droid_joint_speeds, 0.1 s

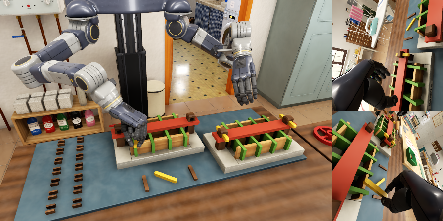R joints 35 77 -78 77 85 -60 -39, 597 -90 133, 23 -7 -97, 31 95 0, 1, tips 15 36 124, 16 59 125, 7 45 65, -10 43 58, -22 41 52. L joints 61 65 -56 101 58 -83 -26, 538 316 204, 26 31 -91, -76 65 0, 52, tips 15 -14 124, 21 -80 126, 4 -80 125, -13 -80 122, -28 -83 109. Torso joints 578. Base. Camera 1119 -144 596, -80 23 -55, 28 96 1

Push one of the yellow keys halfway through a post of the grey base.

[0.13, -0.10, 0.20, -0.30, 0.48, -0.43, -1.20, 1.00, 0.000, 0.000, 0.000, 0.000, 0.000, 0.000, 0.000, 0.000, 0.000, 0.000, 0.000, 0.000, 0.000, 0.000, 0.000, 0.00, 0.00, 0.00, 0.00, 0.00, 0.00, 0.00, 0.46, 0.000, 0.000, 0.000, 0.000, 0.000, 0.000, 0.000, 0.000, 0.000, 0.000, 0.000, 0.000, 0.000, 0.000, 0.000, 0.000, 0.000, 0.000, 0.00]
